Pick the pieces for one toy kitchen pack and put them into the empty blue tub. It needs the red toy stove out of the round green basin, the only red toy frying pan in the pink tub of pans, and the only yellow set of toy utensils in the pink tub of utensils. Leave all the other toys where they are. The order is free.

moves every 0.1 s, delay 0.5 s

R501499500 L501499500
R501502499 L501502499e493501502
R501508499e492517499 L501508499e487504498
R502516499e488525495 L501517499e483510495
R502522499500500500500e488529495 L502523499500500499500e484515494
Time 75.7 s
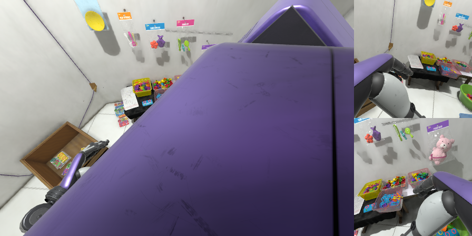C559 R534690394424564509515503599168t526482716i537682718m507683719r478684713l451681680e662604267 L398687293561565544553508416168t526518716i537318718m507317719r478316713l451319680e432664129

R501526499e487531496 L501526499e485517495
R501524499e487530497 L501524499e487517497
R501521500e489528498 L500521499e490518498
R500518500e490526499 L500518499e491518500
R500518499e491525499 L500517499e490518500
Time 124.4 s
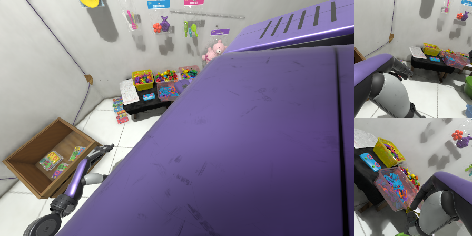C559 R513685410507593536455471585000t529562695i531599698m511577617r483572605l462571595e629648289 L409685285561565544553508416168t526518716i537318718m507317719r478316713l451319680e425655111

R520518465501484502500
R521522464500484502500
R520523464499483501500
R520526465498482500500
R519528466497482499500
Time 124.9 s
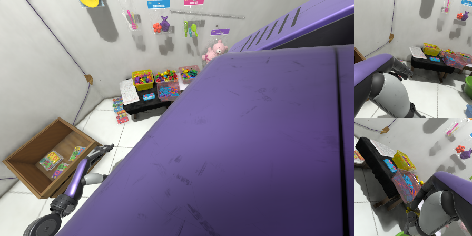C559 R520691395496592539438467571000t529562695i531599698m511577617r483572605l462571595e648630275 L409685285561565544553508416168t526518716i537318718m507317719r478316713l451319680e425656111

R519529467496482499500
R518531469496482498500
R516533471495483497500
R515535472495483495500
R514536474494482495500
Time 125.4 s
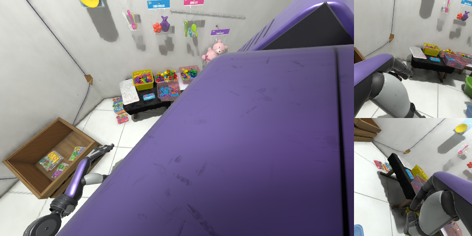C559 R529702375482591538419464546000t529562695i531599698m511577617r483572605l462571595e668604273 L409685285561565545553508416168t526518716i537318718m507317719r478316713l451319680e425655111

R514536475494482495500
R512532479495485495500
R509524485495489496500
R505514491496493497500
R502505497497496498500
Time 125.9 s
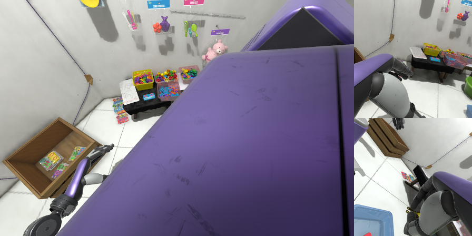C559 R538719357475593528406469517000t529562695i531599698m511577617r483572605l462571595e677590294 L409685285561565545553508416168t526518716i537318718m507317719r478316713l451319680e425656111

R501500499
hold
hold
R500505500
R501514500
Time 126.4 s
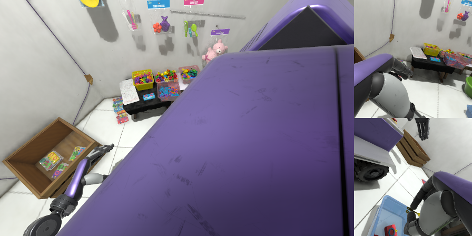C559 R543735346475595518403476496000t529562695i531599698m511577617r483572605l462571595e676588319 L409685285561565545553508416168t526518716i537318718m507317719r478316713l451319680e425656111

R501523500500500499500
R501529500499501499500
R501531500
R501530499
R501529500
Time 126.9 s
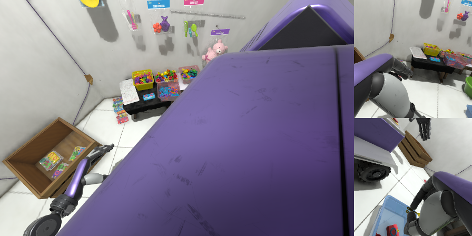C559 R543736346477596515403477495000t529562695i531599698m511577617r483572605l462571595e676588323 L409685285561565545553508416168t526518716i537318718m507317719r478316713l451319680e425656111

R501528501
R501524499
R501517500
R500510500
R500506499
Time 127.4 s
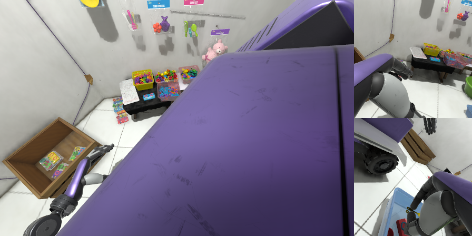C559 R543752346477596515403477496000t529562695i531599698m511577617r483572605l462571595e671600321 L409685285561565545553508416168t526518716i537318718m507317719r478316713l451319680e425656111

R500503500
hold
hold
hold
Rt499501500i500498499
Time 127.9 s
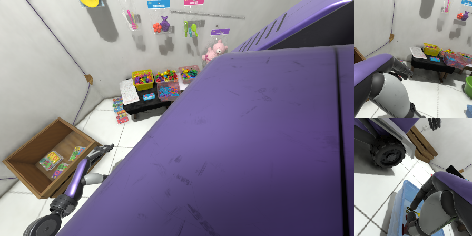C559 R544764346477596515403477496000t529562695i531599698m511577617r483572605l462571595e666608320 L409685285561565545553508416168t526518716i537318718m507317719r478316713l451319680e425656111

Rt500499500i500501500
Rt500498500i500502500
Rt500497500i499503500
Rt500495500i499506500m500500501r500500501l500500501
Rt500497500i499506500m500498505r500499503l500499503
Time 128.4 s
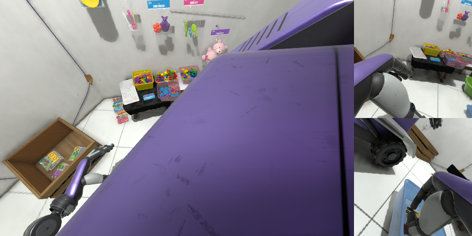C559 R544765346478596515403478496000t529562695i531599698m511577617r483572605l462571595e666609320 L409685285561565545553508416168t526518716i537318718m507317719r478316713l451319680e425656111

Rm500497507r500499503
Rm500498506r500500503l500500503
R500492500t501501500m500500504r500500504l501500503
R500481500m500501504l501500503
R500468500r500500504l501500503
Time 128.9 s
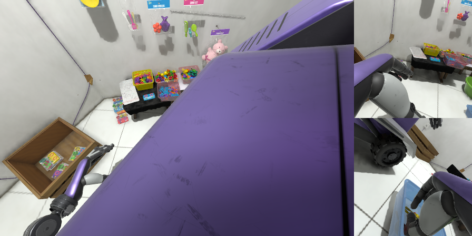C559 R544765346478596515403478496005t529559695i531602698m511577617r483572605l462571595e666609320 L409685285561565545553508416168t526518716i537318718m507317719r478316713l451319680e425656111

R500460499m500501503r500500504l500499502
R500455499501500500500m500502503r500499503l500499502
R500454499502500500500t500498500i500501500l501499501
R499453499503500500500t499490500i499509500l501499501
R499452499504501500500t499485505i497517509
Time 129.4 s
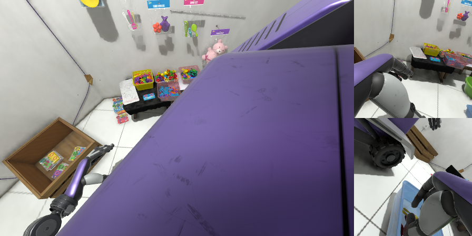C559 R544761346477596515403478496007t529558695i530607698m511574626r483571611l462570601e667606320 L409685285561565545553508416168t526518716i537318718m507317719r478316713l451319680e425656111

R500451498507501500500t498486512i497515512
R500450497509502500500t495489511i498508508
R500456498509502500500t495493507
R499467499507502500500t498495503
R500481499505501501500t499499500
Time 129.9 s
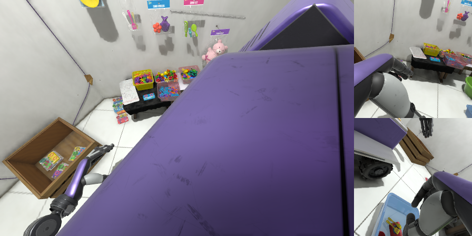C559 R544736346479596517402479496012t529555695i530610698m511576630r483570615l463569604e676588322 L409685285561565545553508416168t526518716i537318718m507317719r478316713l451319680e425656111

R500492499t502500499
Rt502501499
Rt502501499
Rt501501500
hold
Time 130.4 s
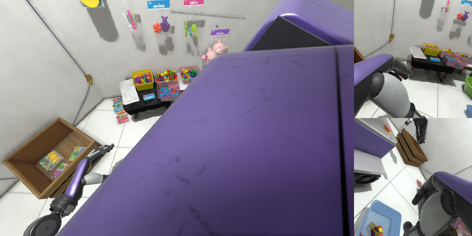C559 R543712346481594529402481497038t524537709i527626709m511576630r483570615l463568604e682573308 L409685285561565545553508416168t526518716i537318718m507317719r478316713l451319680e425656111

hold
hold
hold
hold
hold
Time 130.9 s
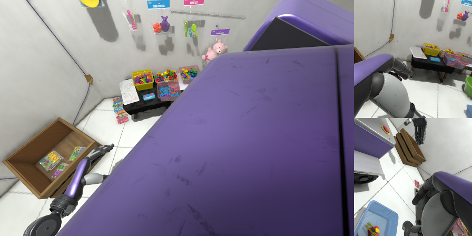C559 R543710346480593531402480496037t526538708i527626709m511576630r483570615l463568604e683573304 L409685285561565545553508416168t526518716i537318718m507317719r478316713l451319680e425656111

hold
hold
hold
hold
hold
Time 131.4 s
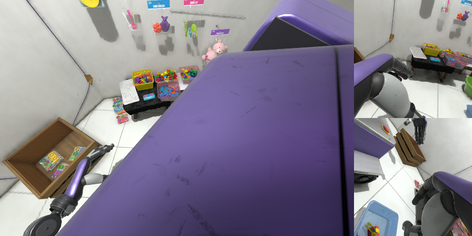C559 R543710346480593531402480496037t527538709i527626709m511576630r483570615l463568604e683573304 L409685285561565545553508416168t526518716i537318718m507317719r478316713l451319680e425656111

hold
hold
hold
hold
hold
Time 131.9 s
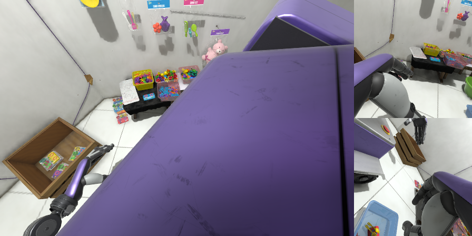C559 R543710346480593531402480496037t527538709i527626709m511576630r483570615l463568604e683573304 L409685285561565545553508416168t526518716i537318718m507317719r478316713l451319680e425656111

done
